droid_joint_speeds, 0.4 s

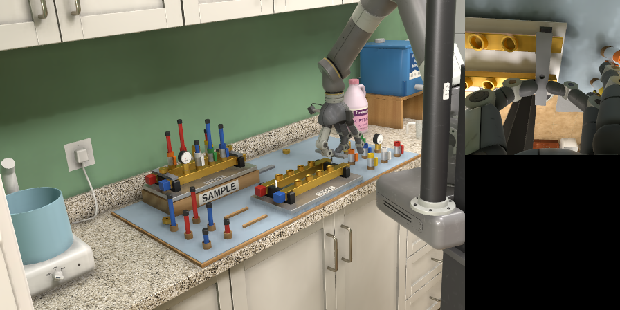R joints -27 16 -15 119 -8 54 59, 500 106 978, 0 1 -100, 42 -91 -1, 12, tips 0 -20 158, 30 99 175, 0 16 160, -30 94 176. Torso joints 752. Camera -887 789 1502, 92 -23 -31, -27 -96 -9

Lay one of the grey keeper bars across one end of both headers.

[0.00, 0.04, 0.00, -0.02, -0.01, 0.00, -0.02, 1.00, 0.000, 0.000, 0.000, 0.000, 0.000, 0.000, 0.000, 0.000, 0.000, 0.000, 0.000, 0.000, 0.000]
